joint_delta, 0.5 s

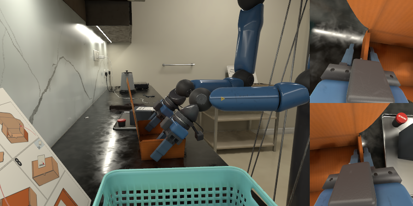R joints -9 -2 95 -24 -56 20, 558 -219 905, 64 -25 -73, -15 -97 20, 17. L joints -26 10 78 -13 -49 21, 596 5 886, 65 -13 -75, -18 -98 1, 44. Torso joints 788. Base. Camera 776 614 1167, -28 -94 -18, -96 29 -1

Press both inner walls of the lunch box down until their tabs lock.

R521499478560541501494 L494500485476517524500 B500500499
